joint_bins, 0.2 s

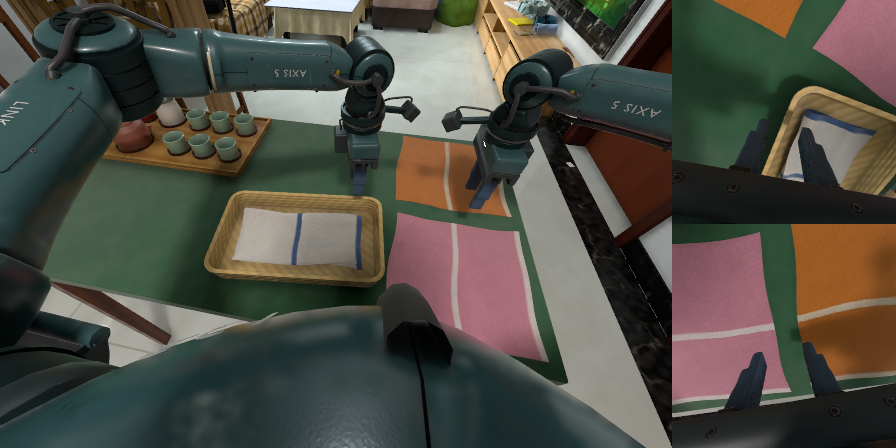R joints 95 34 -101 85 -85 83 -42, 518 -167 82, -1 -1 -100, 100 6 -1, 42. L joints 95 19 -100 82 -84 82 -13, 504 59 84, -1 0 -100, -96 -26 1, 34. Torso joints 286. Base. Head 12 52. Camera 103 16 457, 60 13 -79, 21 -98 0

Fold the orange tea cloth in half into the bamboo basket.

127 132 128 111 128 130 111 97 125 104 131 92 130 131 98 80 128 128 128 128 128 128
